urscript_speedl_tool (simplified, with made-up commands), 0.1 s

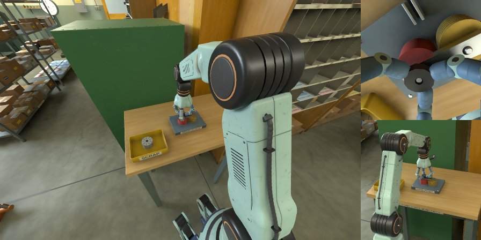R 14 460 502, -1 100 0, 74 1 -67, 24, tips 0 -22 131, 16 10 131, -14 14 131. Camera 525, 0 70 72, 100 0 0

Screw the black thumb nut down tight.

speedl(in_tool([-0.001, -0.002, -0.008, 0.00, 0.00, 0.00]), a=5)
rq_move(238)
set_thumb([0.000, -0.030, 0.018])
set_index([0.058, -0.002, 0.047])
set_middle([0.000, 0.079, 0.031])
